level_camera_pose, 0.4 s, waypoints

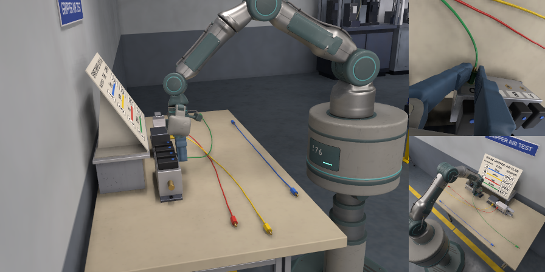R -97 500 1198, 4 98 -20, 19 -21 -96, 11. Base. Camera 554, -1 33 94, 100 4 0
R476625549504598480519479404011 B500500500

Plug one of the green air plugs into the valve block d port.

R476625550503598480518480404026
